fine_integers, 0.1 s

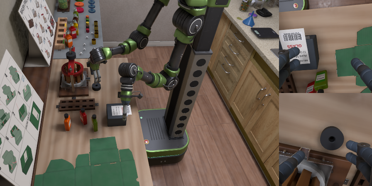R 559 47 88, 0 -2 -100, -32 95 -2, 71, tips 0 -45 145, 12 44 147, -12 43 147. L 406 435 176, 0 0 -100, 18 98 0, 90, tips 0 54 146, 12 -53 147, -12 -52 146. Base. Camera 555 1306 1170, -17 -70 -69, -98 16 9
55871,4688,8750,5127,-30981,251,7121,0,-4489,14511,1152,4353,14682,-1152,4331,14678,40613,43500,17644,2794,31270,-4,8964,0,5419,14556,1151,-5261,14688,-1152,-5250,14647,0,0,0

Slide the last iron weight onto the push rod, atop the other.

55069,5867,5118,4095,-31126,131,7130,0,-4517,14511,1151,4390,14682,-1152,4353,14681,40617,43507,17640,2794,31270,0,9033,0,5446,14553,1151,-5239,14668,-1151,-5346,14622,4,-6,-1
